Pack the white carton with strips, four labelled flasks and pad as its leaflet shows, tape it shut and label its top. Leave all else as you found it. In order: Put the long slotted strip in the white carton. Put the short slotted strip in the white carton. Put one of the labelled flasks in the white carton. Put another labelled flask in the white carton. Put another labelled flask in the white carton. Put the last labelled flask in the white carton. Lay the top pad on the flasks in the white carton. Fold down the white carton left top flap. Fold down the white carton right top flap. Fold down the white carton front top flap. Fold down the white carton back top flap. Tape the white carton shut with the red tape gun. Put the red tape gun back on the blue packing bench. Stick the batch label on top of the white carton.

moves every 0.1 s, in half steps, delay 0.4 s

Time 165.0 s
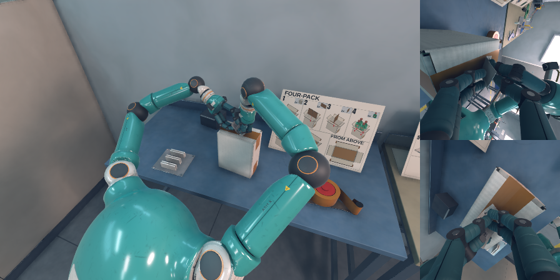C540 R528633425494593536515536408000t500495645i512504646m488501645e556600337 L518629428566550444547414479013t500516646i512485646m488485646e410627455

Rt500507497m500498500
Rt500508497i500496499 Li500504499
Rt500509496i500496498m500497499
Ri500495498 L501500498i500505499
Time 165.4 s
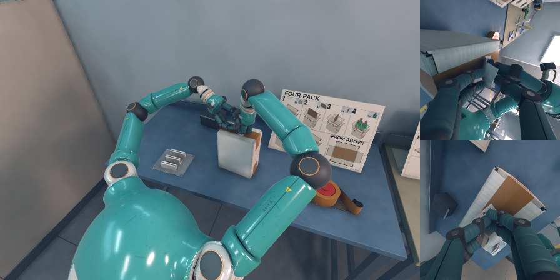C540 R528634424494593536515537408000t500494645i512502645m488500644e556600337 L518629429566550444547414479014t500516646i512483647m488486646e410627455

Rt500510495m500496499 L497500501
Rt500511495i500494497m500495499 L493500502i500505499
L492498503i500506498
Rm500495498 L490498505
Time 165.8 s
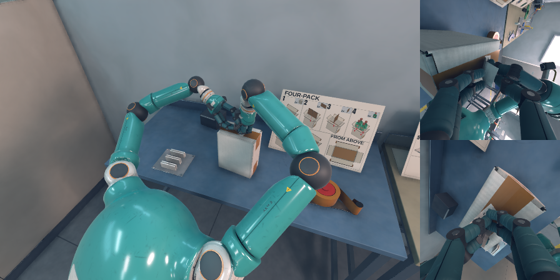C540 R528634424494593536515537408000t500495645i512502645m488500644e556600337 L518629429566550444547414479014t500516646i512483647m488486646e410627455

L489498506i500507497
R500514504 L483496511i500507497
L475498516
L461490524
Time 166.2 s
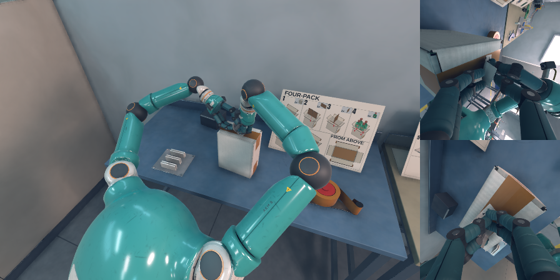C540 R528634424494593536515537408000t500495645i512500645m488500644e556600337 L517629429566550444547414479014t500516646i512483648m488486646e409627455

L447472531
L442458535
L445460532e468482490
L461472524i500501500
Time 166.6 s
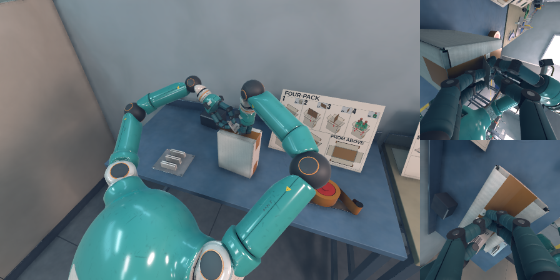C540 R527635425494593536515537408000t500495645i512501645m488500644e556600337 L514629431566550444547414480013t500516646i512486647m488486646e406628455

L481488512i500499501
Li500498501
L502502501i500497501
Li500497501
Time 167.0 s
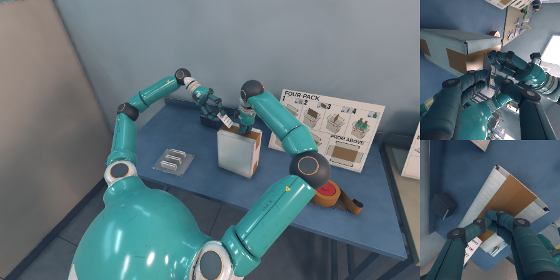C540 R527635425494593536515537408000t500496644i512501644m488500644e556600337 L502621438566549444547414480010t500516646i512490645m488486646e399626454

Li500497501
Li500497501
hold
Li500498500
